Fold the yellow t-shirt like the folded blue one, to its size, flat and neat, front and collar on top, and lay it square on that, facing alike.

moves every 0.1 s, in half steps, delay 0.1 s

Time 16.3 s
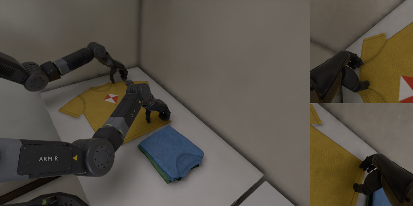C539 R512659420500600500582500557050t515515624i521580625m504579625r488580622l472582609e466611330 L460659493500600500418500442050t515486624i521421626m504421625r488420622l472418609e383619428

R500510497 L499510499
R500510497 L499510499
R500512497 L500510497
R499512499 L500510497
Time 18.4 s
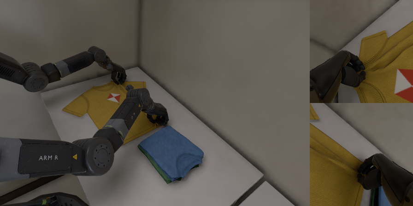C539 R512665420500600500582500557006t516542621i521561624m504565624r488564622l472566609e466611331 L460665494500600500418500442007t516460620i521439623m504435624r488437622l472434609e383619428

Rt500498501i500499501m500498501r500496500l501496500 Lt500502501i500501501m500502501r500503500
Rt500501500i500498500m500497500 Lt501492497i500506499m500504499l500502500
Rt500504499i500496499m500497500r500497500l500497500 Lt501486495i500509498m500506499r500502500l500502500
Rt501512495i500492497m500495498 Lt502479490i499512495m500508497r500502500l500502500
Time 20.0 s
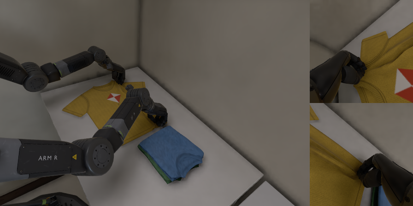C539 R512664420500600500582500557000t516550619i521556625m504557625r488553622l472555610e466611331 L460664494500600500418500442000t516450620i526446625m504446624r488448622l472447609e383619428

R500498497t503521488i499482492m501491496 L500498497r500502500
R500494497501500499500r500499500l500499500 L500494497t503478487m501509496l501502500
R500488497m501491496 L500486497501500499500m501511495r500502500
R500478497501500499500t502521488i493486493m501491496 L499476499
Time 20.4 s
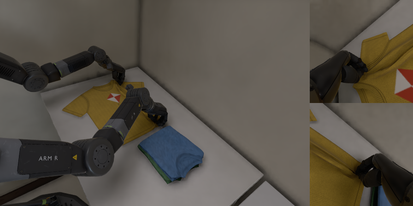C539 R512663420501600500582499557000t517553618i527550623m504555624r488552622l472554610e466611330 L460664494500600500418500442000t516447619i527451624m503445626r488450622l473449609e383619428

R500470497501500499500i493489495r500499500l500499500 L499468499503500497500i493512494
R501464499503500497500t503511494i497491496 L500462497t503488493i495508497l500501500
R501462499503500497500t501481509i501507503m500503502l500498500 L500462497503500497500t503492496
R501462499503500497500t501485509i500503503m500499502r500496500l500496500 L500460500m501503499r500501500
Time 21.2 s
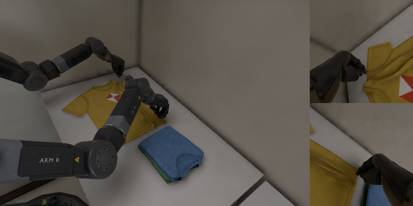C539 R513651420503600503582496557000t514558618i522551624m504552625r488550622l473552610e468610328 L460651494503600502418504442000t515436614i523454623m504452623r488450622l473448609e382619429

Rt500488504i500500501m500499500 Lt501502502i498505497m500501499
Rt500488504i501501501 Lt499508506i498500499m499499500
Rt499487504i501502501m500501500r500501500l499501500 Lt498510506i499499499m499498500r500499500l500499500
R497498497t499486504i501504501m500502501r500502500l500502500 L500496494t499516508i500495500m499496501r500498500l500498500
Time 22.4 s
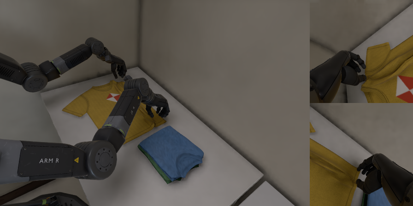C539 R512652420503600502582496557025t513527622i524569628m503566625r488566622l472568609e468611328 L461652492503600502418504442018t512469626i526436624m502436625r488436622l472434609e381620428

R499502499t501495501i498503498m500504500r500505500l500505500 L500502494i497498501m501497500r500497500l500497500
R499502499t501495501i499504499m500505500r500505500l500505500 L500500494t501504500i499496501m501496500r500495500l500496500
R497504497t501495501i500504500m500505500r500505500l500505500 L500502494499500501500t501504499i498496500m501496500r500495500l500496500
R497504497i499504499m501505500r500504500l500504500 L500502494t501505499i499495500m501495500r500495500l500496500
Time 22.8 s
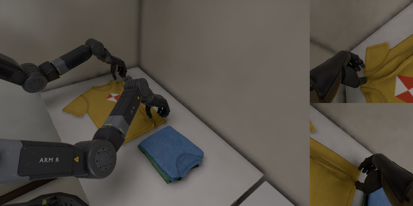C539 R511653420503600502582497557036t514521624i522572626m503572625r488572622l472574609e467611329 L461653492503600502418503442028t513474625i523432625m503432625r488432622l472430609e381620428

R497504497t501495501i499504499m501505500r500505500l500505500 L500502494t501503499i499497500m500497500r500497500l500497500
R499504499i499505500m500505500r500505500l500506500 L501504493t501503500i499497501m500497500r500497500l500497500
R499504499t501495500i500504500m500504500r500504500 L500504494t501505500i499496501m500496500r500495500l500495500
R499504499t500497500i500503500m500504500r500504500l500505500 L500504494t501505500i499495501m500495501r500494500l500495500
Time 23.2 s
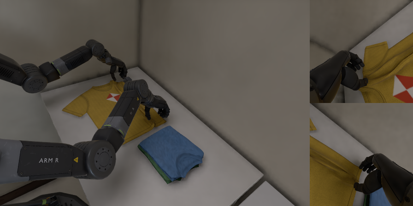C539 R511654420503600502582497557047t515516624i521578626m504578625r488578622l472581609e467611329 L461654491503600501418503442037t514479625i522427625m504427625r488427622l472426610e382620427

R497504497t500495500i500504500m500504500r500504500 L500504494t501505500i499496500m500496500l500495500
R497504497m500504500r500504500l501506500 L500504494i500496500m500496500r500496500l500495500
R500504497t500495500i500504500m500504500r500504500l501503500 L501504496501502501500t500504500i500497500m500496500r500497500l500496500
R500506497t500496500m500504500r500503500l500504499 L501506496t500502500i500497500m500496500r500497500l500495500
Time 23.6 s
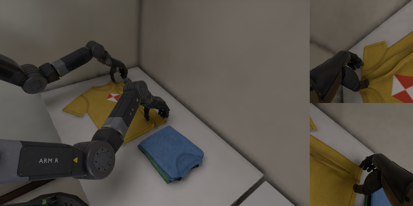C539 R511656420503600502582497557056t515511624i521582626m504583625r488583622l473588609e467612329 L461656490502600502418503443048t515484625i521422626m504421625r488421622l472419610e381621427

R500506497t500495500i500505500m500504500r500504500l500502500 L501506496500500500500t500504500i500496500m500496500r500496500
R497506497i500502500r500502500 L499506496t500504500m500496500r500496500l500494500
R497506497t500496500i500505500m500504500r500505500l501501500 L499504496t500505500i500496500m500497500r500496500l501497500
R499506499t500495500i500506500m500505500r500506500l500504499 L500504497t500509500i500492500m500492500r500492500l501496499
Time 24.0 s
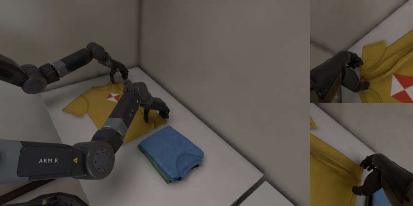C539 R511658420503600502582497557066t515506624i521587626m504588625r488587622l473590609e466612329 L461658490502600501418503443057t515489625i521417626m504417625r488416622l472412610e381621426

R500506497 L500506497t500509500i500491500m500492500r500491500l500494498
R500506497 L500506497
R500508497 L500506497
R499508499 L500506497
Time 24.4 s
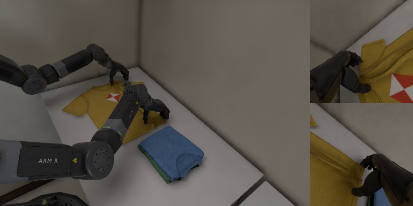C539 R511659420503600502582497557074t515503624i521592626m504591625r488592622l473592608e466612329 L462659490502600501418503443074t515497625i521409626m503409625r487408622l472406608e381621426

R499508499 L500508497
R500510497 L499510496
R500512497 L499512496
R499512496 L500512497
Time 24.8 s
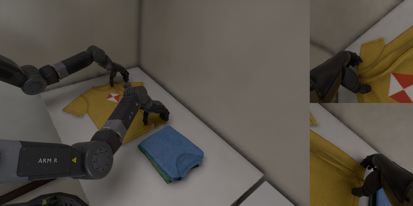C539 R511662420503600502582497557074t515503624i521592626m504591625r488592622l473592608e465613329 L461662490502600501418503443074t515498625i521409626m503409625r487408622l472406608e381621426

R500512497 L500510497
R500512497500500500500 L500510497
R500508497 L500508497
L500504497
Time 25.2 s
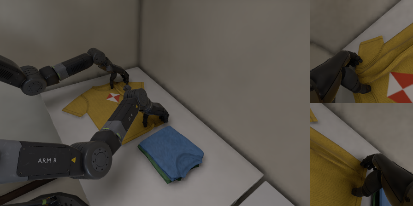C539 R511664420502600502582497558074t514502624i521592626m504591625r488592622l473592608e464613329 L462664490502600501418503443074t514498625i521409626m503409625r487408622l472406608e382621425

R500504497 Lt501500500
hold
Rl500501500 Lt501501500m501501500l500501500
Rt501503500m500499500r500495500l500498501 Lt501498500r500505500l500504501
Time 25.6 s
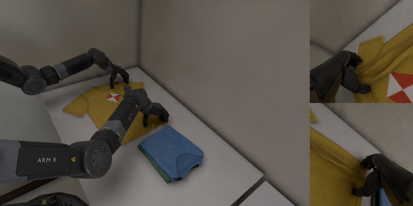C539 R511664420502600502582497557075t514502624i521592626m504591625r488592622l472592608e464612330 L462664490502600501418502443075t514498624i521409626m504409625r487408622l472407608e382621426

Rt501508501i500498500m500498500l500496501 Lt501494500i500503500m500502500r500506500l500505501
Rt501512501i500495501m500497500r500496500 Lt501489501i500505501m500503500
Ri500495500r500498500 Lt501489500i500505500r500503500l500502501
Rt501510500m500498500 Lt501490500i500504500m500503500r500503500l500502500
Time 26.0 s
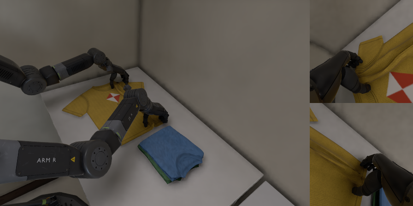C539 R511664420502600502582497558065t515508625i521587626m504589625r488587622l472588609e465612330 L462664490502600501418502443065t514493625i521413626m504412625r488414622l472412609e382621426

Ri500498500m500498500r500498500l500499500 Lt501492500i500503500m500503500r500503500l500503500
Rt501508499i500497500m500496500r500496500l500497500 Lt501491500i500505500m500505500r500505500l500505500
Rt501508499i500496499m500496499r500495500l500496500 Lt501494500i500504500l500504500
Rt500508499i500495499m500495499r500495500l500496500 Lt501492499i500504499m500505499r500504500l500504500
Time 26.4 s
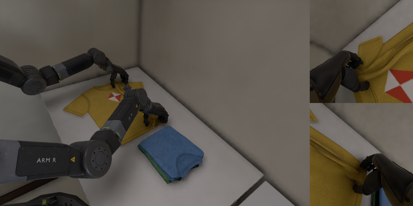C539 R511664420502600502582497558055t515514624i521583626m504585625r488583622l473585609e464612330 L462664490502600501418502443054t515486625i521418626m504416625r488419622l472417609e382621426

Ri500496500m500495500r500495500l500496500 Lt501495499i500503499m500504499r500505500l500504500
Rt500504500l500497500 Lt500497500m500503500r500503500l500502500
Rt500499500i500500501m500499500r500501500l500501500 Lt500502500i500499500m500500501r500499500l500499500
Rt500495500i500502500m500501500r500503500l500503500 Lt500504501i500498501m500498501r500495500l501496500
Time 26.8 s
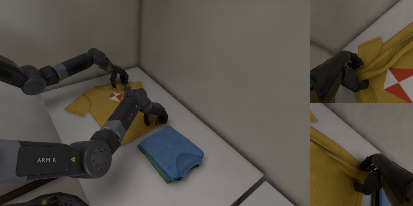C539 R511664420502600502582497557048t515517624i521580626m504580625r488579622l472581609e464613330 L462664490502600501418502443048t515484624i521421625m504420625r488422622l472420609e382621426

Rt500494500r500504500l500503500 Lt500505500i500497500m500498500
Rt500494501 Lt500505501l500497500
Rt500494501 Lt500505500i500499500
Rt500494501 Lt501505500
Rt500497500i500499500r500499500 Lt501503500i500501500r500501500l500501500
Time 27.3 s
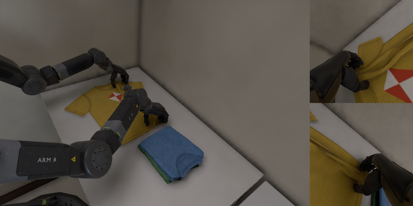C539 R511664420502600502582497557054t515513624i521582625m504582625r488583622l472584609e465612330 L462664490502600501418503443054t514487624i521418625m504418625r488418622l472415609e382621426

Rt500503500r500494500l500494500 Lt501498500m500501500r500505500l500505500
Rt500508499i500496500m500498500 Lt501492500i500503500m500502500l500506500
Rt501512499i500495500 Lt501489499i500505500m500503500
Rm500497500r500498500l500498500 Lr500502500
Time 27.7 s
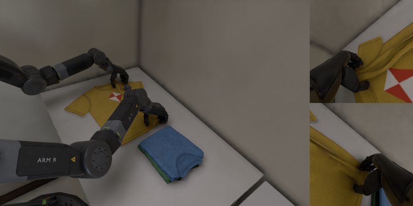C539 R511664420502600502582497557049t515515624i521579625m504581625r488577622l472579609e464613330 L462664490502600501418502443050t515484624i521420625m504419625r488422622l472421609e382621425

Rt501509499i500495499m500496499r500497500l500497500 Lt501491499i500505499m500503499r500503500l500502500
Rt500504500m500496500r500496500l500496500 Lt500495500i500503500m500503500r500504500l500504500
Ri500498500r500496500 Li500503500m500503500r500504500
Rt500498501i500500501r500499500l500499500 Lt500499500m500503500r500503500l500503500
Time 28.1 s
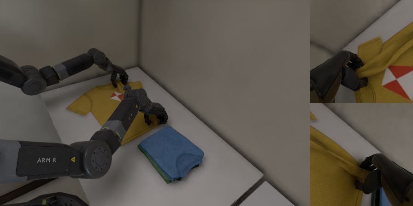C539 R511664420502600502582497557036t515524623i521574625m504576625r488574622l472575609e464613330 L462664490502600501418503443037t515476623i521425625m504423625r488426622l472424609e382621425

Rt500495501m500499501r500502500l500502500 Lt500498500i500502500m500503500r500503500l500503500
Rt499494501m500499500
Rt499497501i500498500m500497500r500500499l501500500 Lt500497500i500502500m500502500r500502500
Rt500502500m500499500r500494500l500494500 Lt500494500i500504500m500503500r500502500l500502500
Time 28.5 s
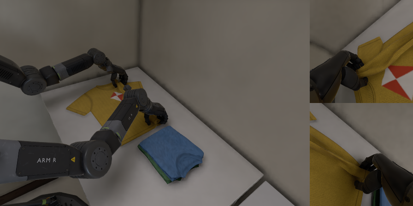C539 R511664420502600502582497557037t515522624i521574626m504575625r488575622l472576609e464613330 L462664490502600501418503443034t515475623i521427625m504426625r488429622l472428609e382621425

Rt500507499i500495499m500499500
Rt500508499i500495499m500498500r500495500 Lm500502500r500502500l501503500
Rt500507499l500498500 Lt500499500m500502500r500502500
Rt500506499i500497500m500497500r500498500l500498500 Lt500501500m500501500r500501500l500501500
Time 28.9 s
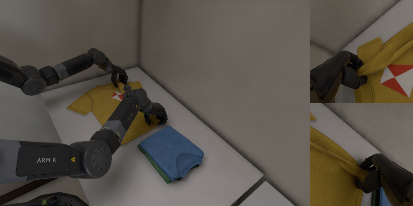C539 R511664420502600502582497557028t515528623i521569625m504573625r488568622l472570609e464613330 L462664490502600501418503443026t515470624i521430625m504429625r488432622l472430609e382621425

Rt500505499i500497499m500497499r500498500l500498500 Lt500505501i500501500m500502500r500499500l500498500
Rt500505499i500496499r500498500l500498500 Lt500499500m499500500r500502500l500502500
Ri500497500m500498500r500498500l501498500 Lt501495499i500503499m500501500l500502500
Rt500502500 Lt501493499i500504500
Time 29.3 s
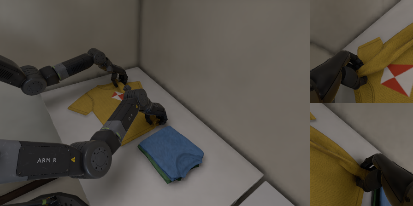C539 R511665420502600502582497557019t515533622i521565624m504570624r488566622l472568609e464613330 L462664490502600501418503443025t515471624i521431625m504430625r488433622l472431609e382621425

Rr500498500l500498500 Lt501495499i500503500l500501500
Rt500503500i500498500m500498500l500498500 Lt500495499i500503500m500502500r500501500l500501500
Rr500498500l500498500 Lt500496499i500503499m500502500r500502500l500502500
Rt500503499i500497499m500497499l500498500 Li500503499
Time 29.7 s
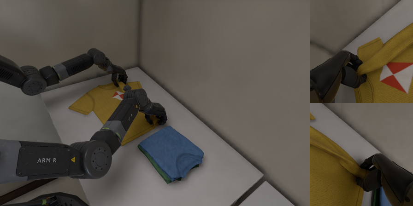C539 R511664420503600502582497557016t515535623i521564625m504568625r488564622l472566609e464613330 L462664490503600502418503443017t516465622i521434625m504432625r488435622l472433609e382621425

Rt500503499i500497499r500498500l500498500 Lt500497500m500502500r500502500l500502500
Rm500498500 Li500502500
Rt500502500i500498500 Li500502500
Lt500498500i500503500m500501500r500502500l500502500
Rt500502500m500499500r500499500l500499500 Lt500499500i500502500m500501500
Rt500500501 Lt500502500i500500501r500502500
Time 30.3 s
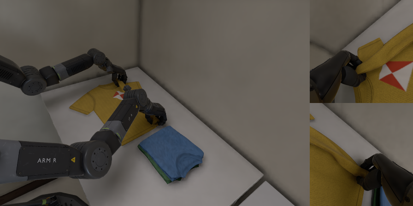C539 R511665420503600502582497557011t516537622i521561624m504565624r488561622l472563609e464613330 L462664490503600502418503443010t516462623i521438625m504435624r488439622l472437609e382622425

Rr500499500l500499500 Ll500501500
Rm500499500r500499500l500499500
Rt500501500i500498500r500498500l500499500 Lt500499500i500501499m500501500
Rt500499500l500499500 Lt500496499i500502499m500502500
Rt500501500m500499500l500499500 Lt500495499i500503499
Rt500504499i500497499m500498500l500499500
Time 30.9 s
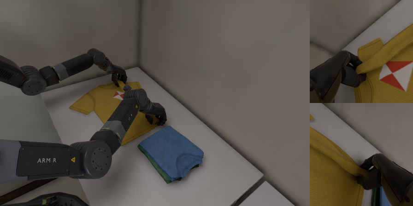C539 R511664420502600502582497557010t516537623i521560625m504564624r488559622l472561609e464613330 L462665490503600502418503443009t516461622i521438624m504436624r488439622l472437609e382622425

Lr500501500
Rt500504499i500497500m500498500r500499500l500499500 Lm500501500l500501500
Ri500497500
Rt500504499l500499500
Ri500497499m500498500r500499500l500499500 Li500502500r500501500
Rl500499500 Lt500497500
Ri500497499r500499500l500499500
Rr500499500 Lt500497499i500503499m500501500r500501500l501501500
